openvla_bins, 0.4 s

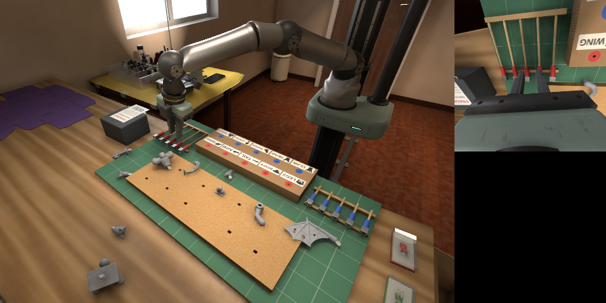R -171 -65 786, -11 74 66, 79 47 -40, 23. Base. Camera 491, 0 -79 -61

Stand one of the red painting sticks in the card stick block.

148 151 96 127 122 129 54 128 128 128
